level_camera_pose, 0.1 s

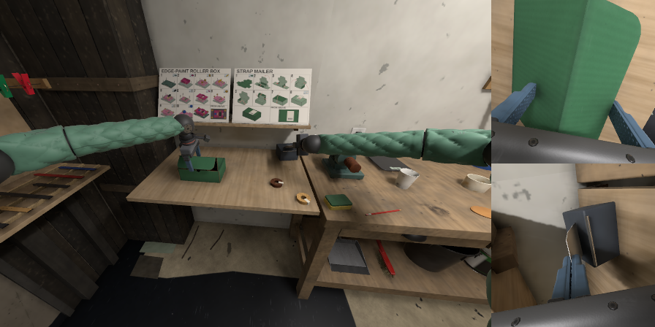R 286 405 863, -10 44 89, 4 90 -44, 0. L -256 423 710, 2 98 21, -11 21 -97, 102. Base. Head -8 31. Camera 540, 0 52 85, 100 0 0
R571601466490544589504590456000 L436606427502598521489521403102 B500500500 E500500

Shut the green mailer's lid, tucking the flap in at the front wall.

R572601466490544589504590456002 L436606428503596526489526404099 E501500
